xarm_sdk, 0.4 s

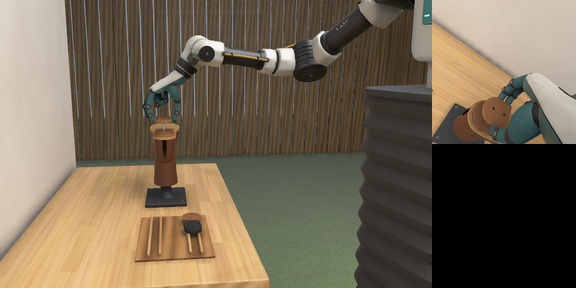R 474 -584 251, 1 -1 -100, 96 -26 1, 45, tips 15 16 124, 24 76 125, 6 76 125, -10 42 56, -22 42 51. Base. Camera 731 650 420, -31 -93 -20, -95 32 0
arm.set_servo_cartesian([474.1, -583.8, 250.5, 179.2, 0.1, 74.6])
arm.set_gripper_position(395)
arm.move_thumb(15.2, 16.4, 124.3)
arm.move_index(24.1, 75.9, 125.1)
arm.move_middle(6.0, 76.2, 125.4)
arm.move_ring(-10.4, 42.1, 55.9)
arm.move_little(-22.1, 42.2, 50.8)
base.move(0.0, 0.0, 0.0)

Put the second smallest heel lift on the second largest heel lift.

arm.set_servo_cartesian([473.2, -583.2, 246.8, 179.2, 0.7, 75.2])
arm.set_gripper_position(263)
arm.move_thumb(16.2, 31.3, 122.2)
arm.move_index(23.5, 68.8, 124.2)
arm.move_middle(5.7, 69.0, 123.9)
arm.move_ring(-10.7, 42.4, 55.8)
arm.move_little(-21.7, 42.2, 50.7)
